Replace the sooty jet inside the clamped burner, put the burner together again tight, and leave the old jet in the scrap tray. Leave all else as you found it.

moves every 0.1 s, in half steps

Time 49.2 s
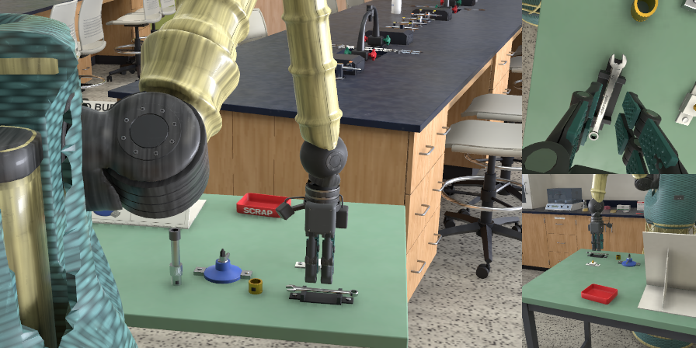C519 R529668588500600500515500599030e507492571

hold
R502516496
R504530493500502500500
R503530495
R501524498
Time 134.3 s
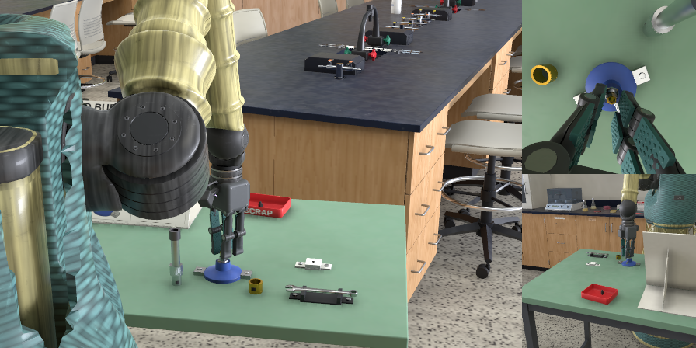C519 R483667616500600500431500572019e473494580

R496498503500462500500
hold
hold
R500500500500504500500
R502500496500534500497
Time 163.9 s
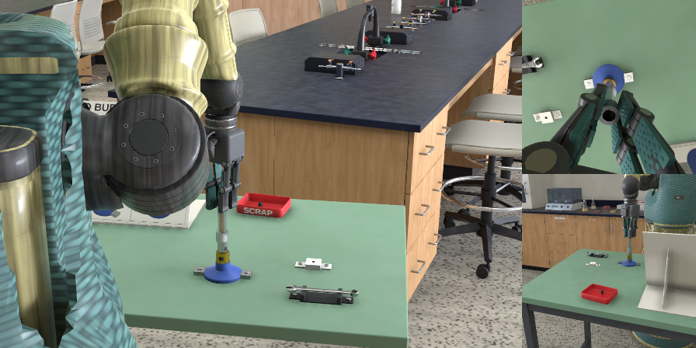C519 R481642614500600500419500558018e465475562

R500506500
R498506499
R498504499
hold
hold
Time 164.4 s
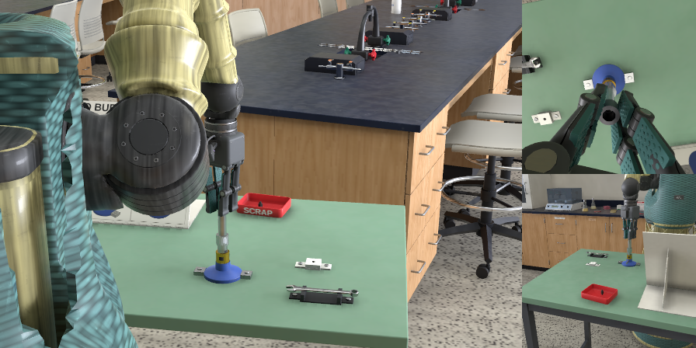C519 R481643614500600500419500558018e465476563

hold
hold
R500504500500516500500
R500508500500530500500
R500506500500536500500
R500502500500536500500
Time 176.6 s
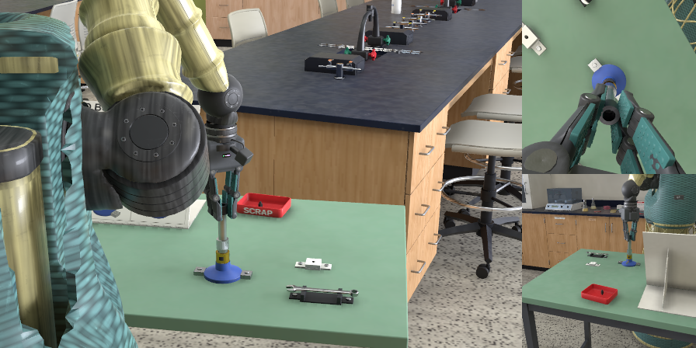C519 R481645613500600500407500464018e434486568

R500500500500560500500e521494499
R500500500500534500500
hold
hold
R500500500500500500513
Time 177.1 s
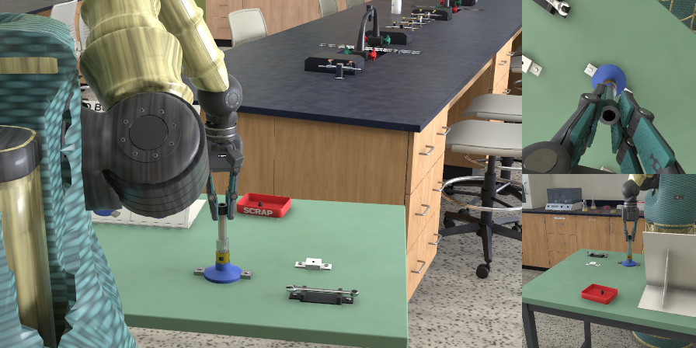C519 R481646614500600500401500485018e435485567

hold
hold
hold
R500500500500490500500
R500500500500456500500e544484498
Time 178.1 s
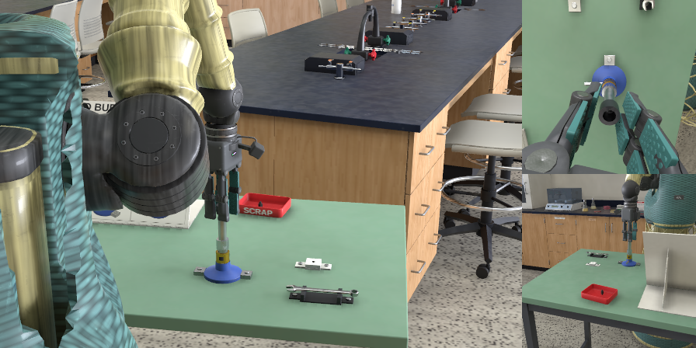C519 R481646614500600500468500405031e457479566

R500498500500392500500
R500500500500398500500e535496498
R498500499500402500500e512500499
R497500501500400500500
R497500501500400500500
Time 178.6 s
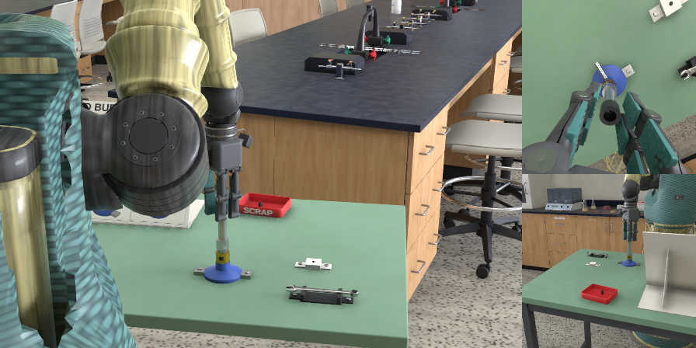C519 R481646614500600500562500421031e466478565

R500500500500402500500
R501500498502400501500
R498498499502400501500
R498498499500400500500
R500500500500400500500
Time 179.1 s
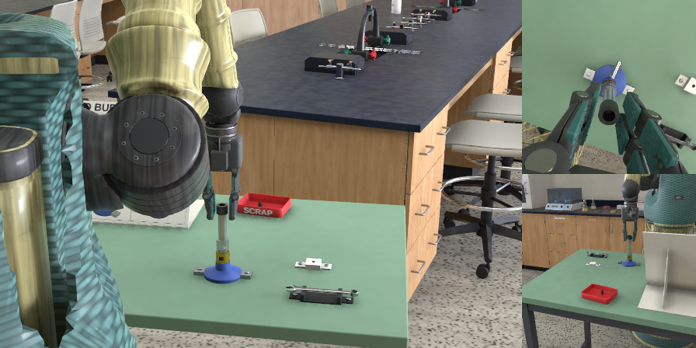C519 R481645614500600500600500505031e466478565

R500500500500400500500
R500500500500400500500
R498500499500400500500
R498500499500400500500
R498500499500400500500
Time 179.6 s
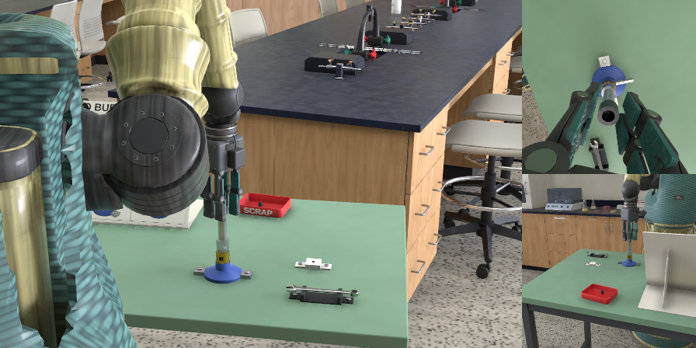C519 R481646614500600500552500585031e466478565

R500500500500400500500
R500498500500400500500
R500498500500400500500
R498500499500400500500
R498500499500400500500
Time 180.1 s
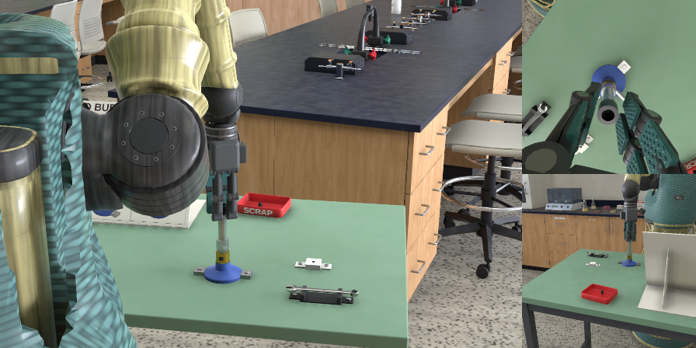C519 R481646614500600500459500591031e466478565

R500500500502408501500
R501500498502422501500
R501500498500446500469
R500498500500476500500
R497498501500494500500
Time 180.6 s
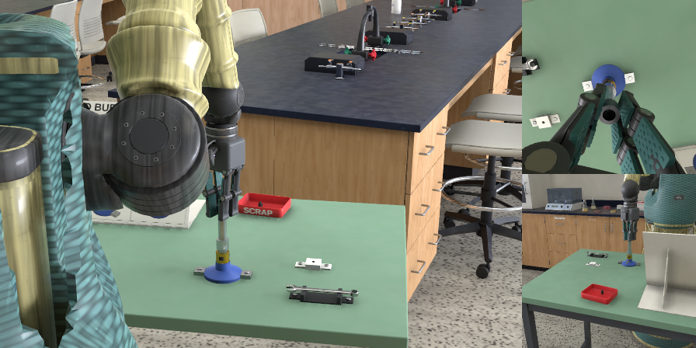C519 R481646614500600500420500559018e467478565

hold
hold
hold
R500500500500518500500
R500500500500556500500
R500500500500588500500
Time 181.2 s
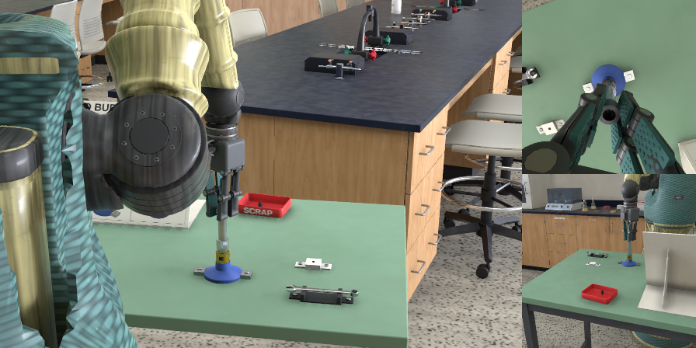C519 R481646614499600500433500574018e463478565

R500500500498606499500
R500500500498612499500
R500500500499614497500
R499500502499610497500
R499500502498600499500
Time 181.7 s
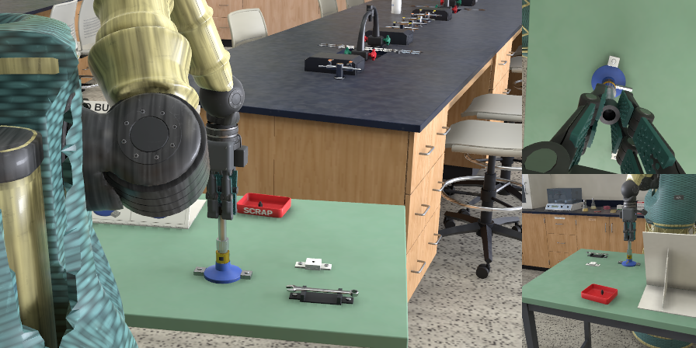C519 R481646613499600501532500595018e442483567

R499500502498590499500e435526504
R499500502498588499500e467514503
R499500502498588499500e478510502
R499500502498588499500e483508502
R499500502498588499500e493504501
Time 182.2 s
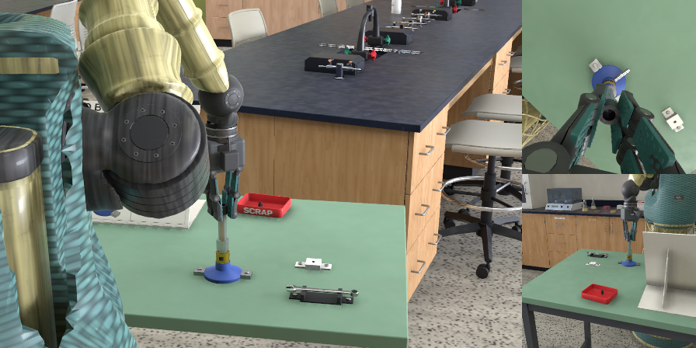C519 R481646613500600501593500537018e433487568

R499500502498586499500e502502501
R499500502499586502500e502500501
R499500502499588502500e504500502
R499500502500588500500e508498502
R499500502500588500500e509498500
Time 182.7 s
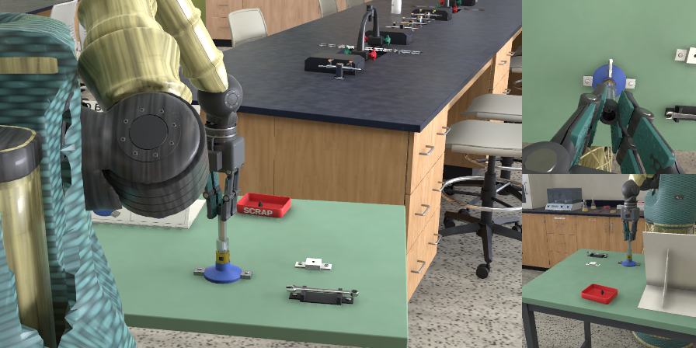C519 R481646613500600500589500455018e433487568

R499500502499588502500e506500501
R499500502500588500500e504500502
R499500502500588500500e506498501
R502500501500588500500e504500500
R500500500500586500500e504500500
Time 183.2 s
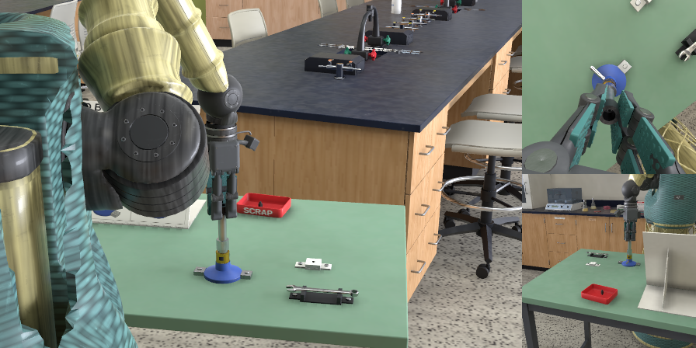C519 R481646613500600500523500403018e433487568

R500500500500586500500e506498501
R500500500500588500500e506498501
R500500500500588500500e506500501
R500500500500588500500e504500500
R500500500500588500500e502500501
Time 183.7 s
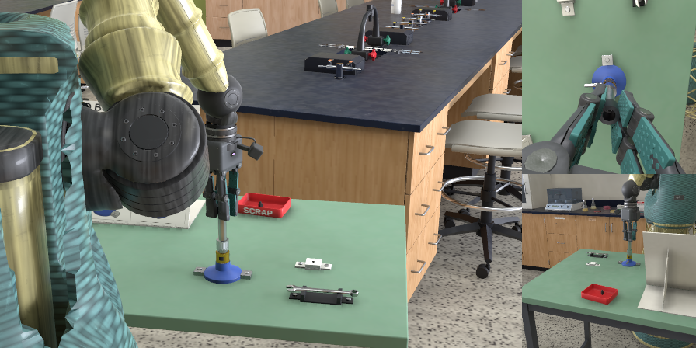C519 R481646614500600500443500418018e434486568

R500500500500588500500e502502501
R500500500500588500500e502502501
R500500500500578500500e509498500
R500500500500562500500e520494501
R500500500502536501500
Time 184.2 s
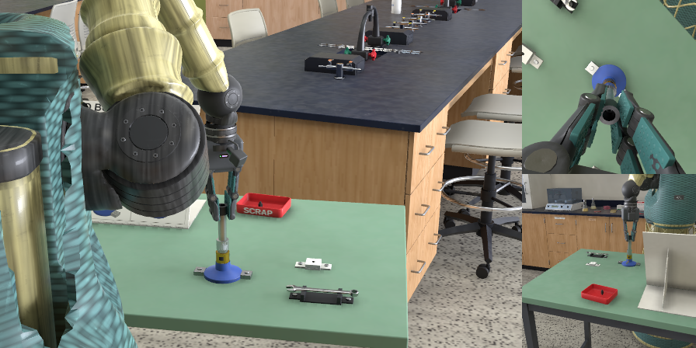C519 R481646614501600500402500480018e436485568

hold
hold
R500500500500500500513
hold
hold
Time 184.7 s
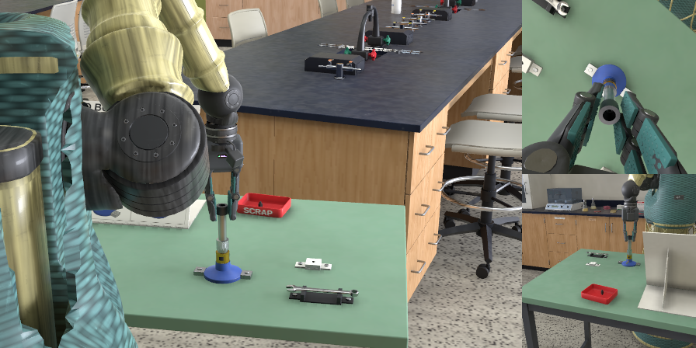C519 R481646614500600500401500485031e436485568

hold
R500500500500492500500
R500500500500460500500e538486497
R500500500500424500500
R500500500500400500500e577476495
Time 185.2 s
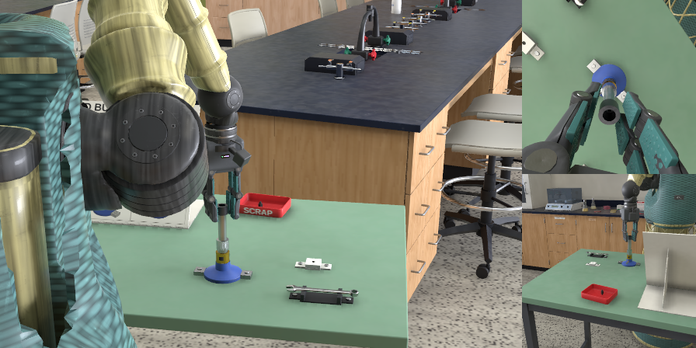C519 R481646614500600500410500456031e443483567

R500498500500390500500
R500498500500386500500e582480493
R498498499500386500500
R497498501500392500500
R498500499500398500500e542496497
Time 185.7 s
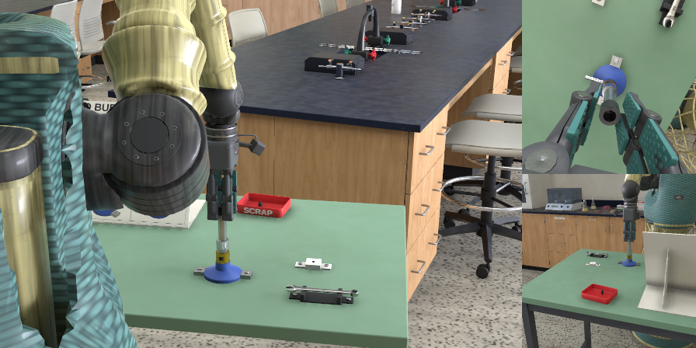C519 R481646614500600500496500400031e463478566

R500500500500400500500e522498498
R500500500499400502500
R498498499500400500500
R498500499502400501500
R498500499500400500500
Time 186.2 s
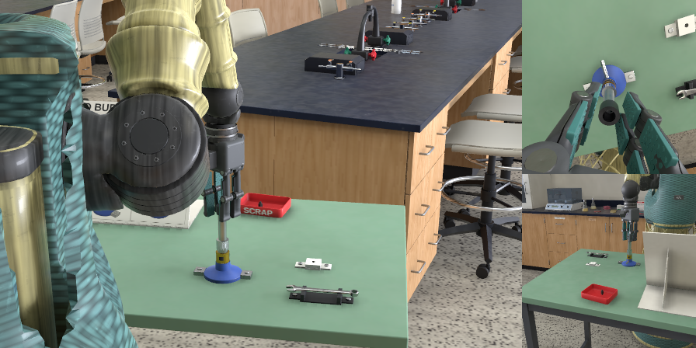C519 R481646614500600500580500440031e467478565

R500500500500400500500
R499500502500400500500
R498500499500402500500
R498498499500400500500
R498498499500400500500
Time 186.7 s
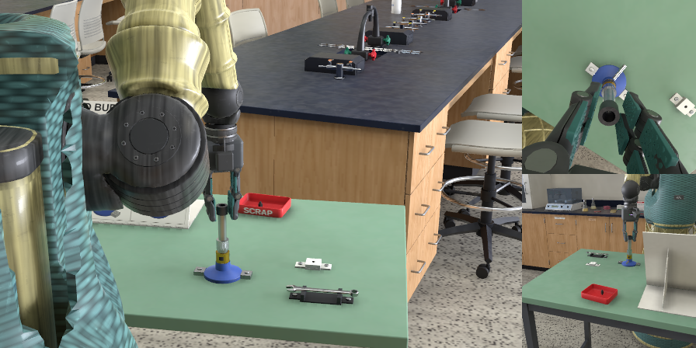C519 R481646614500600500595500532031e466478565

R500500500500400500500
R500500500500400500500
R500500500500400500500
R499500497500400500500
R499500497500400500500
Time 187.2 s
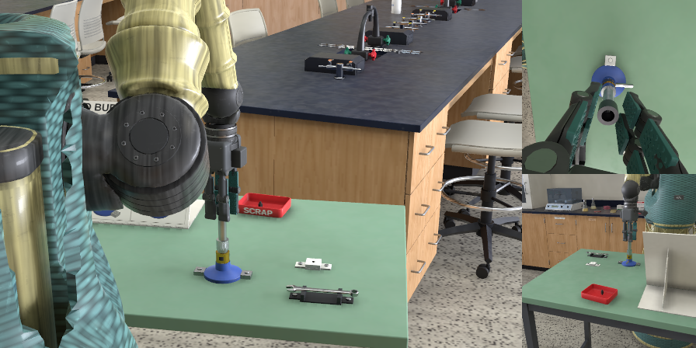C519 R481646614500600500527500596031e466478565

R500498500500400500500
R500498500500400500500
R500500500500400500500
R500500500500406500500
R500500500500422500500
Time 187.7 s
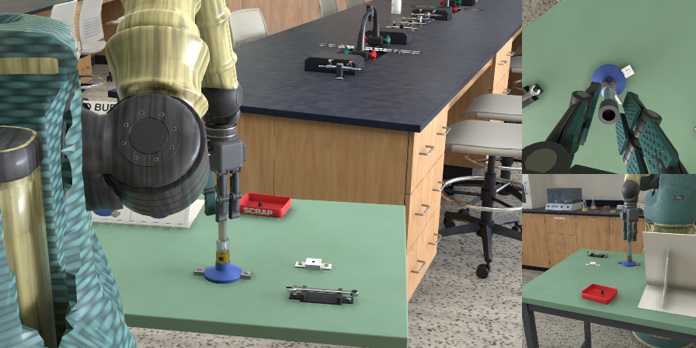C519 R481646614500600500438500578031e466478565

R500500500500444500469
R498500499500472500500
hold
hold
R500500500500516500500e486502502
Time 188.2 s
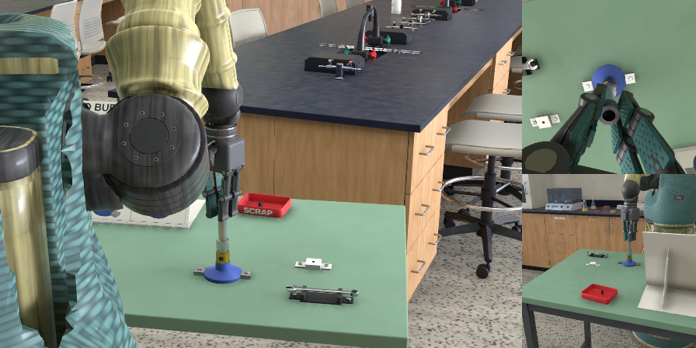C519 R481646614500600500420500559018e466478565

R500500500500552500500
R499500502500584500500
R499500502500604500500
R500500500500614500500
R500500500498614499500
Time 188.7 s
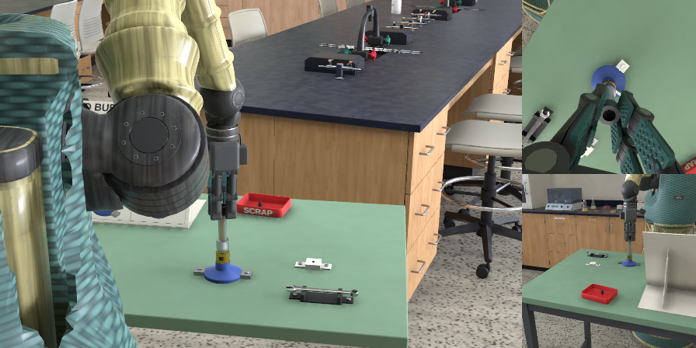C519 R481646613499600500487500599018e452480566

R500500500499610497500
R499500502499600497500
R499500502498592499500e427528507
R499500502498588499500e460516504
R500500500498588499500e484506501
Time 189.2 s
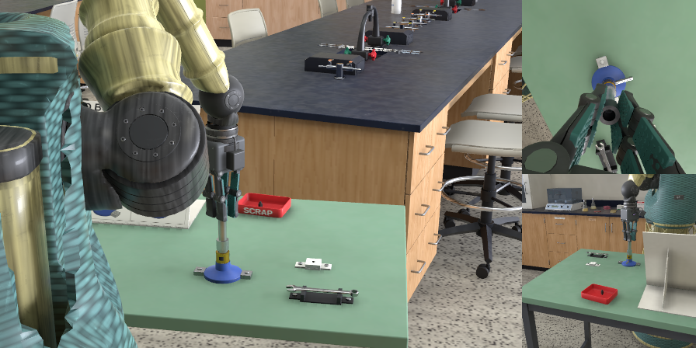C519 R481646613499600501574500567018e434487568

R500500500498588499500e496502500
R500500500498588499500e500502500
R499500502498588499500e502502501
R499500502499588502500e502500501
R499500502499588502500e501500503
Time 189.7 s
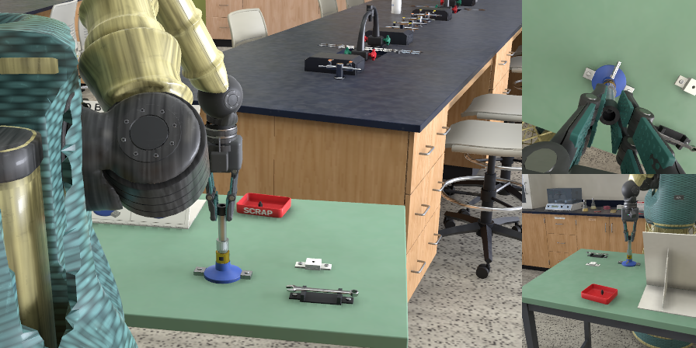C519 R481646613500600500599500489017e433487568

R499500502500588500500e504500502
R499500502499588502500e506498501
R499500502499588502500e504500500
R499500502500588500500e504500500
R500500500500588500500e506498501
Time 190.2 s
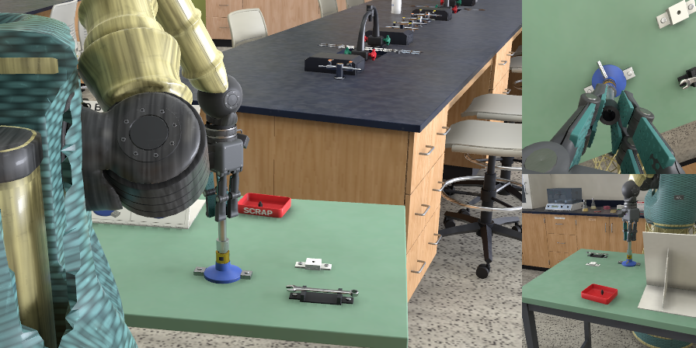C519 R481646613501600500557500418017e433487568

R500500500499588502500e506498501
R500500500499588502500e504500500
R500500500500588500500e506498501
R500500500500588500500e508498502
R500500500499588502500e495504502
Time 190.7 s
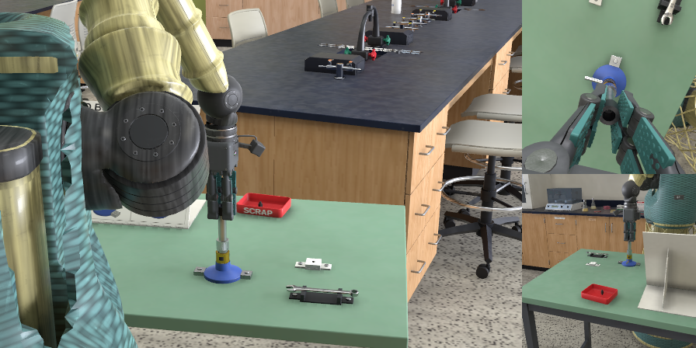C519 R481646613500600500475500403017e434486568

R500500500500588500500e491506500
R499500502500588500500e500502500
R500500500500588500500e504500502
R500500500500588500500e506496501
R500500500500580500500e516494499
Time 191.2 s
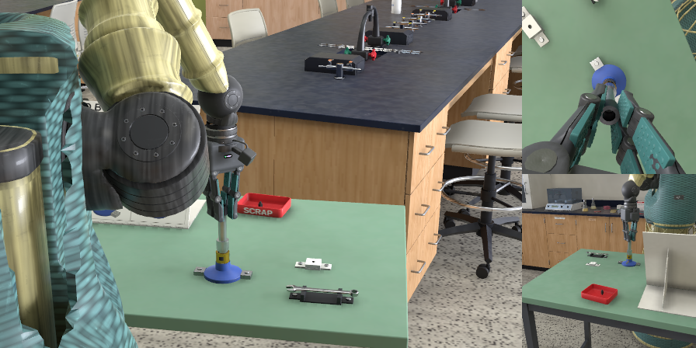C519 R481646613500600500411500455017e433487568

R500500500500566500500e512496499
R500500500500538500500
R500500500500512500500
hold
hold
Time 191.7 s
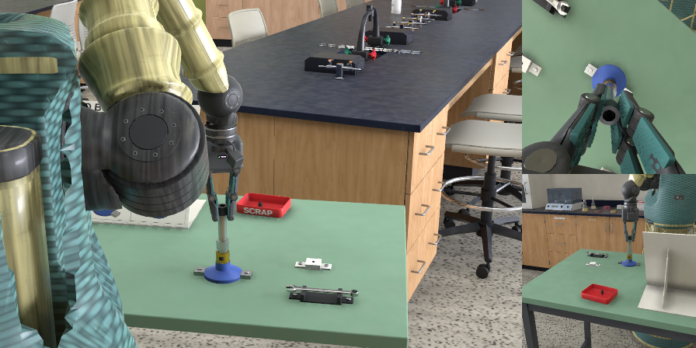C519 R481646613500600500401500485017e434486568

R500500500500500500513
hold
hold
hold
R500500500500482500500
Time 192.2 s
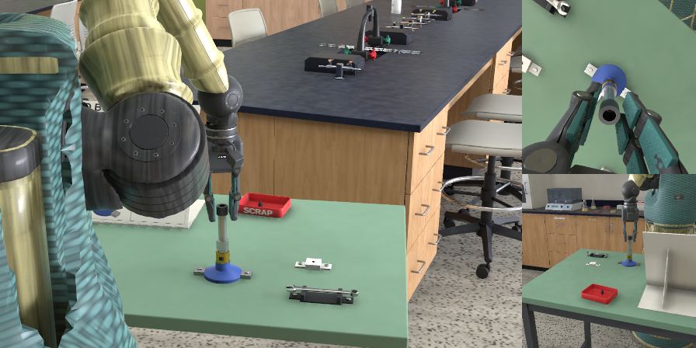C519 R481646614500600500401500485031e434486568

R500500500500444500500e551480497
R500498500500412500500
R501498498500396500500e585472492
R500498500500388500500
R500500500499386502500
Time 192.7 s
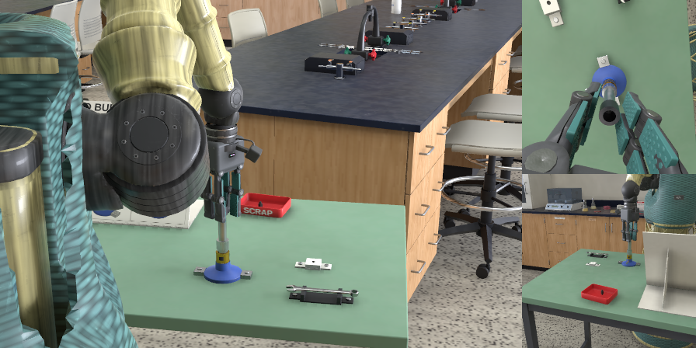C519 R481646614501600500444500417031e452480567

R498500499500388500500e577486495
R497498501502394501500
R500498500502400501500e540494496
R500500500500400500500e510500498
R496500500498400499500
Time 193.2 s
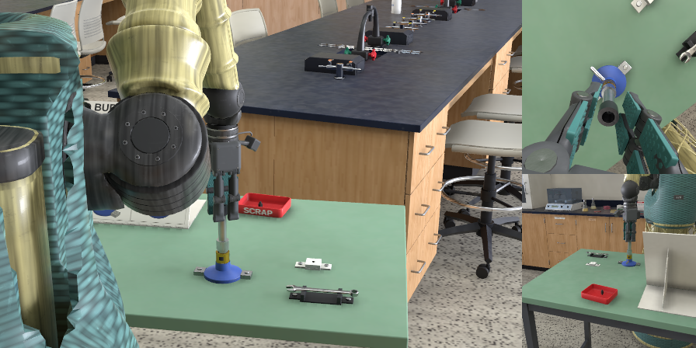C519 R481646614500600500542500409031e466478566

R497498501500400500500
R500498500500400500500
R501500498500400500500
R498500499500400500500
R498500499500402500500
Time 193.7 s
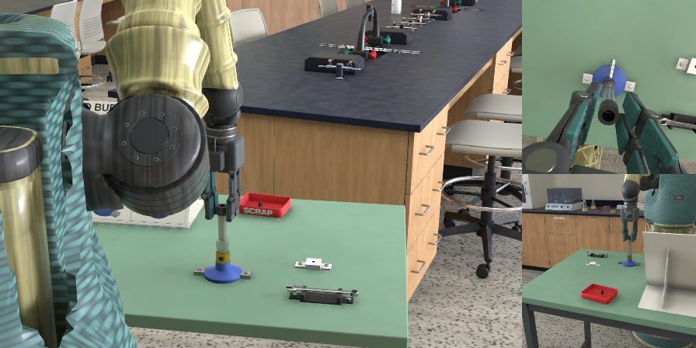C519 R481646614500600500599500483031e466478565

R500500500500400500500
R500500500500400500500
R500500500500400500500
R498500499500400500500
R498500499500400500500
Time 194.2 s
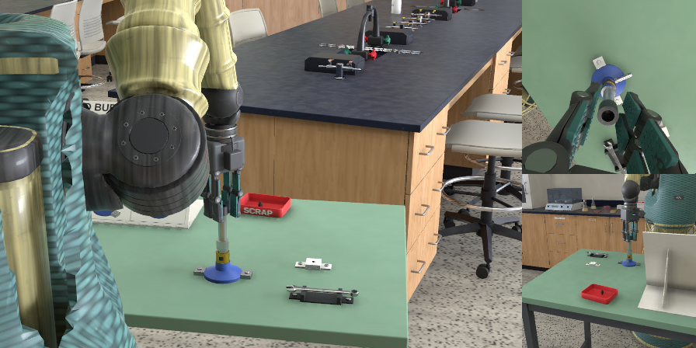C519 R481646614500600500570500571031e466478565

R500498500500400500500
R500498500500400500500
R500500500500400500500
R498500499500400500500
R498500499500400500500
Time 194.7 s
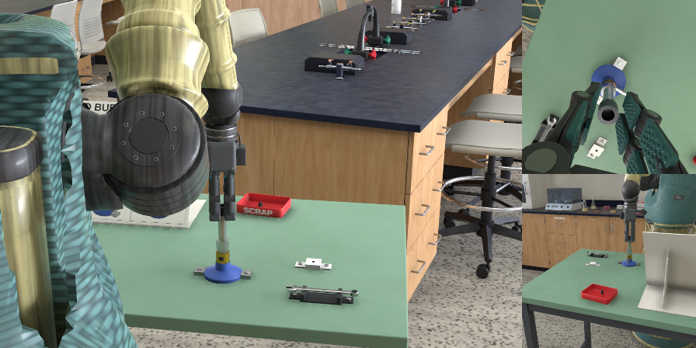C519 R481646614500600500481500598031e466478565

R500500500500400500500
R501500498500412500500
R500500500500428500469
R500498500500456500500
R498498499500484500500
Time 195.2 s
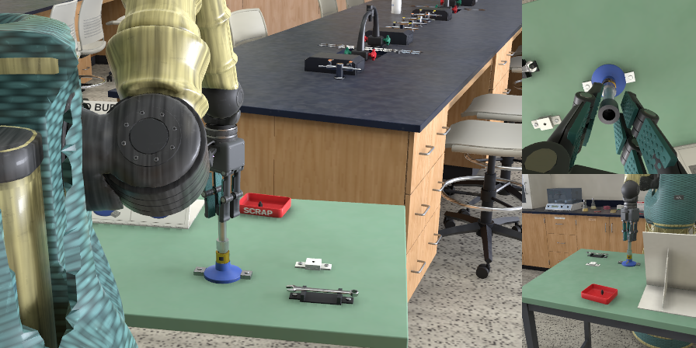C519 R481646614500600500420500561019e466478565

hold
Re490502502
R500500500500528500500
R500500500500566500500
R500500500500592500500
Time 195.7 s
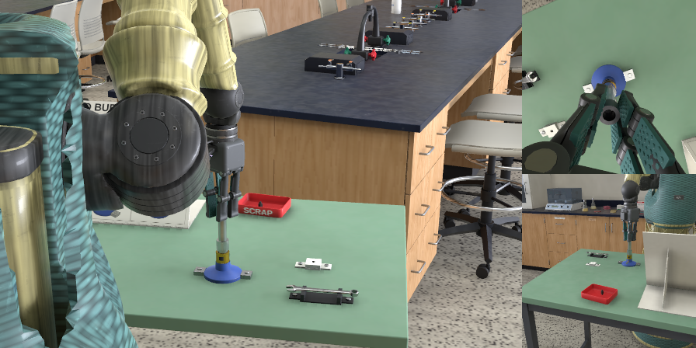C519 R481646614500600500436500577018e461479566

R500500500498606499500
R499500502498612499500
R499500502498612499500
R500500500499604497500
R500500500499594497500e419530505
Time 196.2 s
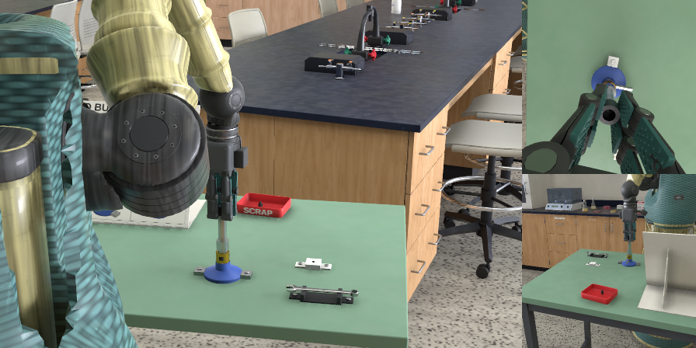C519 R481646613499600501534500594018e441484567

R499500502498588499500e448522505
R499500502498586499500e464516504
R499500502498584499500e478510502
R499500502498584499500e495504502
R499500502498586499500e502502501
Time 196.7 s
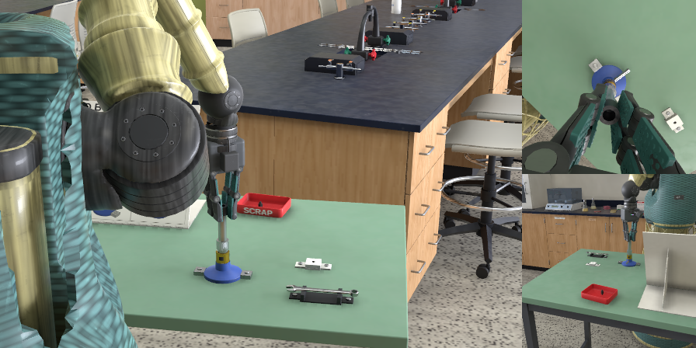C519 R481646613500600500593500538017e433487568

R499500502500586500500e502500501
R499500502500586500500e504500500
R499500502499586502500e509498500
R499500502499582502500e506500501
R499500502500570500500e518494500
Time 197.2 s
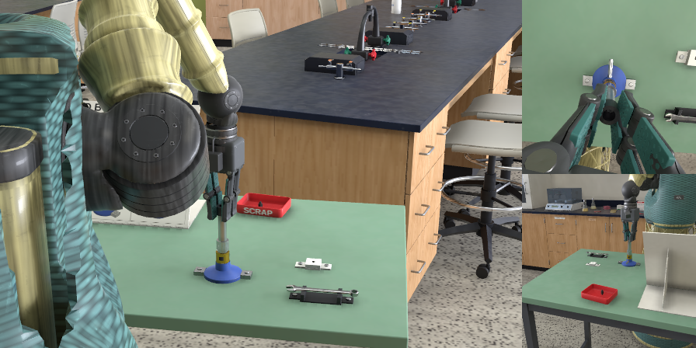C519 R481646613500600500591500458017e433487568

R499500502500552500500e527490500
R499500502499526502500
hold
R499500502500500500500
hold
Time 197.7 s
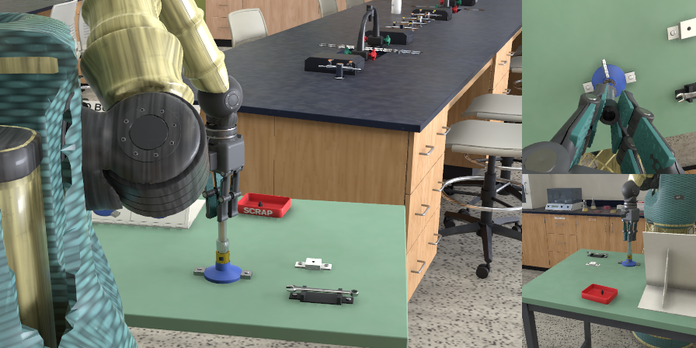C519 R481646613500600500577500436017e436486568

R499500502500506500500
R499500502500524500500e502500501
R499500502500540500500e506500501
R500500500500548500500e504500500
R499500502500544500500e504500500
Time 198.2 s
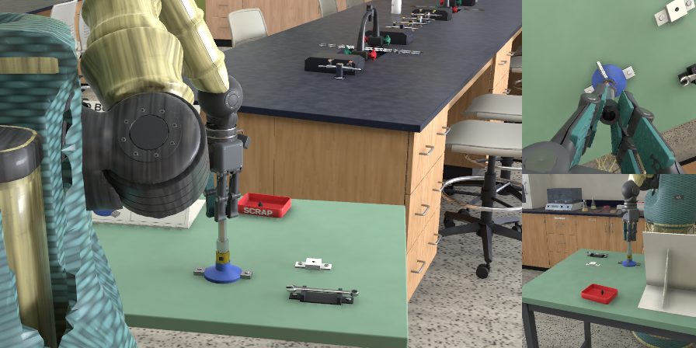C519 R481646613500600500557500418017e435486568

R499500502500534500500
R499500502500524500500
hold
hold
R500500500500508500500e506498501
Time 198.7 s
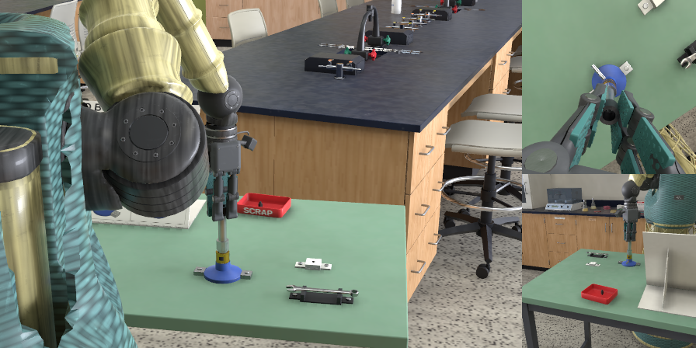C519 R481646613500600500540500409017e434487568

R499500502500514500500e509498500
R499500502500510500500
hold
hold
R499500502500502500540
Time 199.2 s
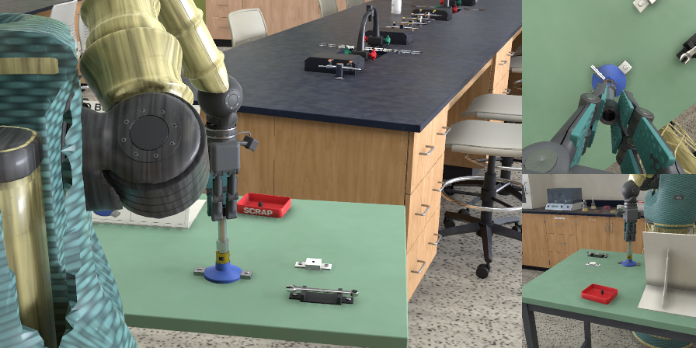C519 R481646614500600500535500406017e435486568

R499500502500502500540
R500500500500502500539
hold
hold
hold
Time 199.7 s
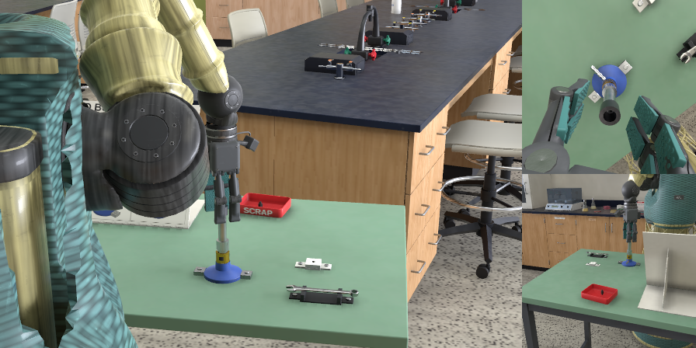C519 R481646614500600500534500406060e434486568

R500486500
R500462500e507472474
R505438498e512456459
R518420496e511450447
R541420494
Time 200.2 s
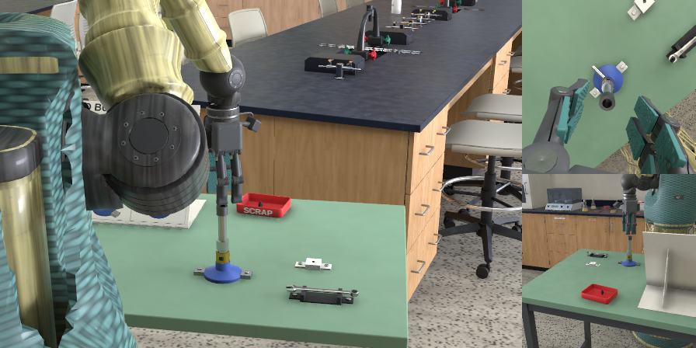C519 R482636614500600500534500406060e436478559

R565436493
R581458492e548478489
R588474491e561484500
R578482493e550492503
R557488494500500500500e537496503
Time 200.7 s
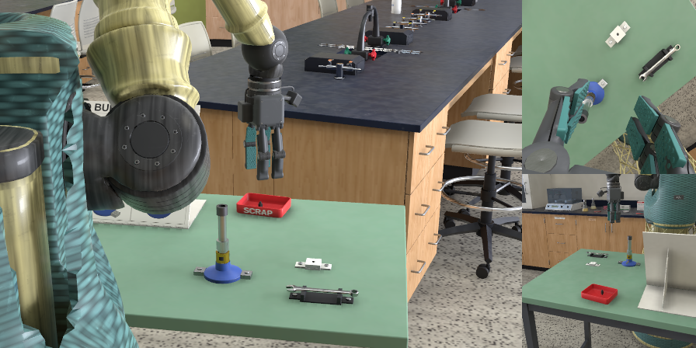C519 R504622611500600500534500406060e448472556

R533492497e519500503
hold
hold
R498500499
hold
